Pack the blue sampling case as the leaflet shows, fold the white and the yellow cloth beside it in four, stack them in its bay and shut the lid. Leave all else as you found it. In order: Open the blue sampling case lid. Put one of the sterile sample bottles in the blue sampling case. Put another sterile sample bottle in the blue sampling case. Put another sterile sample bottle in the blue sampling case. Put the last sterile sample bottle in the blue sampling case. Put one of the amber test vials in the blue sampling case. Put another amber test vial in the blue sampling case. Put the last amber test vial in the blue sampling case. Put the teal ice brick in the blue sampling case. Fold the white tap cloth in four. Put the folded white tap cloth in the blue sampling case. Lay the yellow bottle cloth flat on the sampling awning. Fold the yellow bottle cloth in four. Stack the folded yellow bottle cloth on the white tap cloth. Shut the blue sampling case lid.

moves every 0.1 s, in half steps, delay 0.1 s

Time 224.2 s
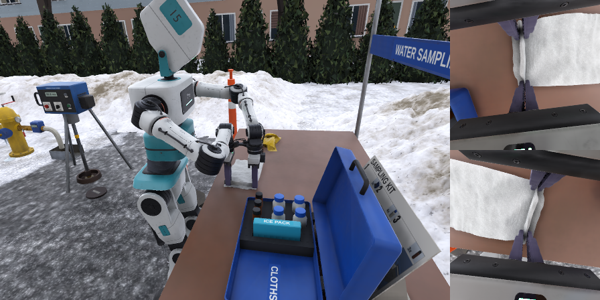C524 R498671517500600499480499402010e486601443 L529671509500600499519501598004e516578579

R503474516 L505474516
R504470520 L506472518
R506470522 L506472522
R506472524 L508472523
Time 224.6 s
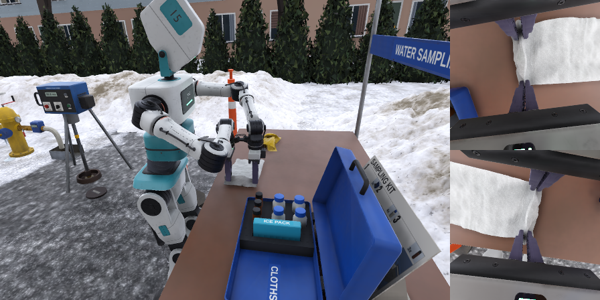C524 R499665520500600500480500402010e488599446 L530666512500600500520500598003e518576582

R506474526 L508472523
R506474526 L506474526
R507476528 L507476528
R507478530 L509478527
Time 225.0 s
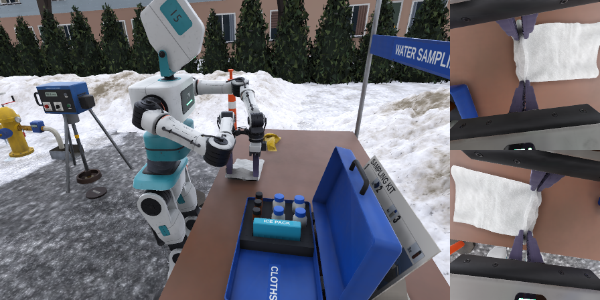C524 R501659526500600500480500402010e492597451 L531660517500600500520500598003e519572589

R507480530 L509482529e503478528
R507482532 L509484531e503482530
R507484532 L509484531e503486530
R509486531 L509486529e502490526
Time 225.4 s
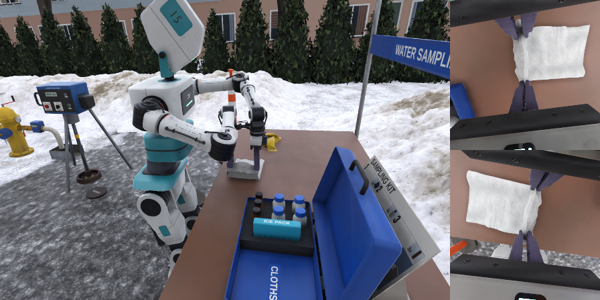C524 R502655532500600500480500402010e496595458 L533655524500600500520500598003e520568595

R507490530500502500497 L507488528
R506492526 L506492524
R504494518 L506496518
R501498510 L503498510
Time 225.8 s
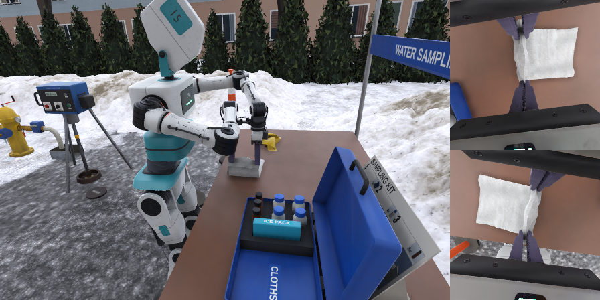C524 R504652539500600500479500402010e498593464 L534653530500600500520500598003e520566601

hold
R500500500502498500497
hold
R500500500500500500497
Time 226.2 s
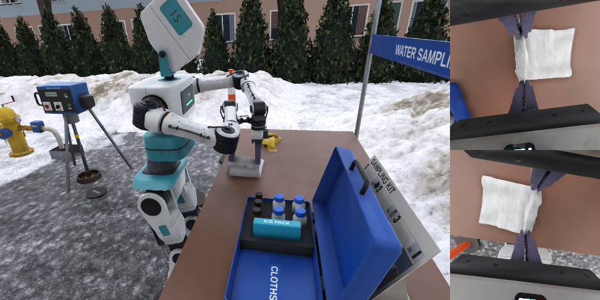C524 R504652540500600500480500402004e499593465 L535652531500600500520500598003e521566603

hold
hold
R500500500500500500504
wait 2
R503502506498502500500 L503500508
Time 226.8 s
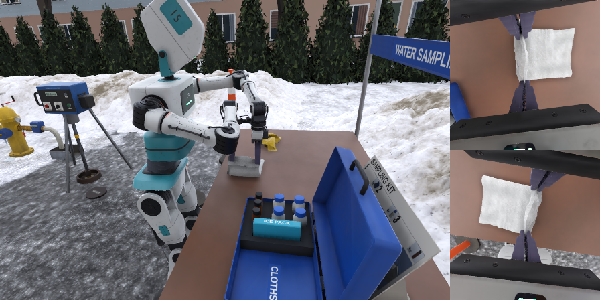C524 R504652540500600500480500402003e499593465 L535652531500600500520500598003e521566602

R505504516 L505502516498502500500
R506506526496502502500 L506504526496504500500
R507508532496504502500 L507506532496504500500
R509510533496504500500 L509508535496504500500
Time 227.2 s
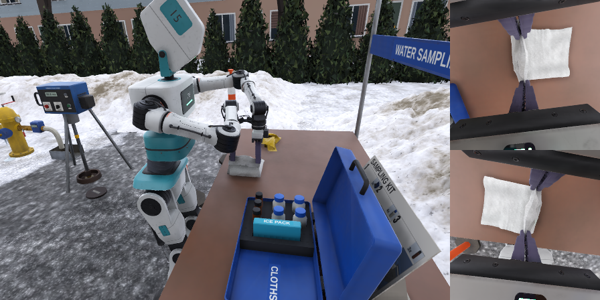C524 R505652543499600499479498402004e500593470 L536653535499600499522501598003e521566606

R509512533496504500500 L509510535496504500500
R509514533496504500500 L509514535496504500500e495504539
R509516533496504500500 L509516533496502502500e495504535
R507518532496502500500 L509516531494500503500e495508533
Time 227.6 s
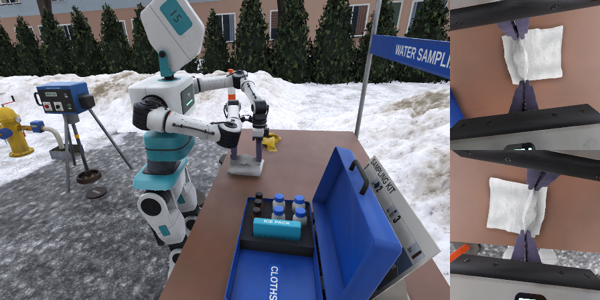C524 R507655551498600495476495403004e501593479 L538655543499600496525504597003e520567615

R507522532496500500500 L509520531494500501500
R507524530496500500500 L509524529494500501500
R507524528494500501500 L509524527
R507524528494500501500 L509524527496500500500
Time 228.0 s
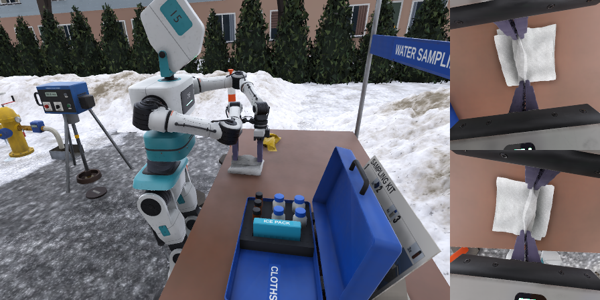C524 R509660558497600491475491404004e501595489 L539660549498600491525509596003e518570623

R508522525496500500500 L509522527494500501500
R506516522496500502500 L506518522494500501500
R503512514 L503512514496500500500
R501506508498500500500 L503506506
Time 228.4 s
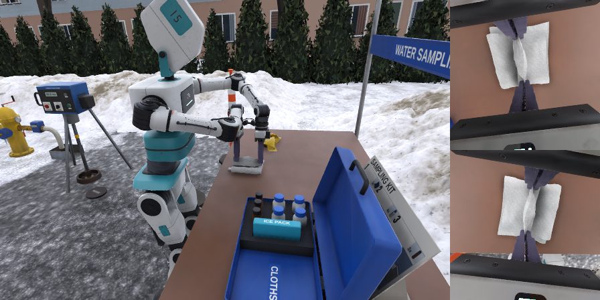C524 R510664563496599487475487404004e500595498 L541664555497599488525513596003e517573629

R500502502 L500502502
hold
hold
R500500500500500500540 L500500500500500502540
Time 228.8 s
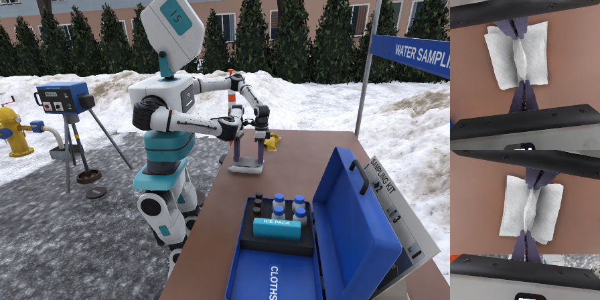C524 R511665564496599486475486404004e499595499 L541665556497599487525513596003e516574630

R500500500500500500540 L500500500500500502540
R500500500500500500540 L500500500500500500540
R500500500500500500540 L500500500500500500540
R500500500500500500540 L500500500500500500529
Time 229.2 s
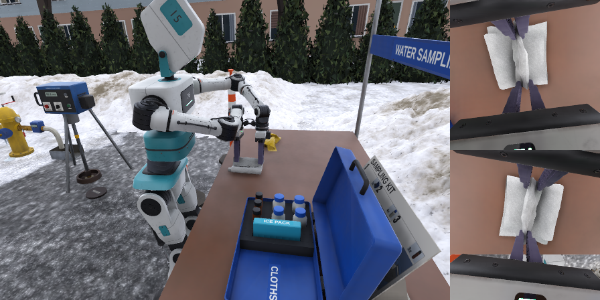C524 R511665564496599486475486404008e499595499 L541665556496599487525513596020e516574630

R500500500500500500520
hold
hold
hold
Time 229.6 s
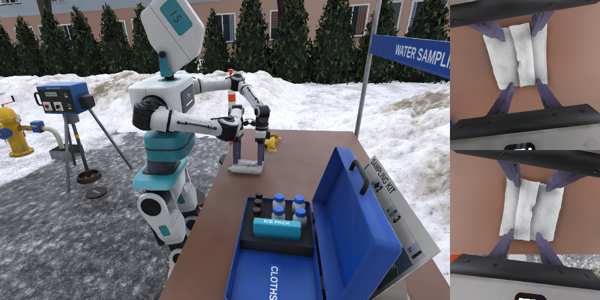C524 R511665564496599486475486404060e499595499 L541665556497599487525513596060e516574630

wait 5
R500500500502500500510 L500500498502500500510
R498500498504500500500 L500500498504500498500
R498500498506500497500 L500500498506500497500
R500500498508500497500 L498500498508500497500
R500502498510500497500 L498500500510500497500
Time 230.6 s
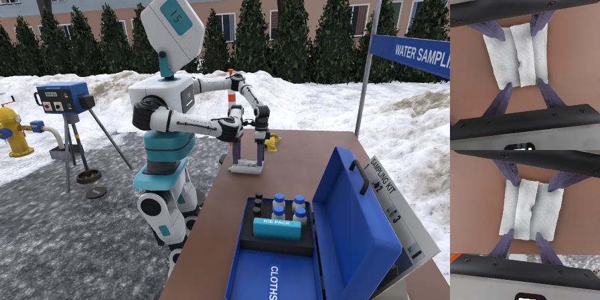C524 R510665564497599489475489404060e499596497 L541665556498599490525511596070e517573629

R500502498512500497500 L498500500512500497500
R500500500514500497500 L500502498512500497500
R500500500514500497500 L500502500514500497500
R500502502514500497500 L500502502514500497500
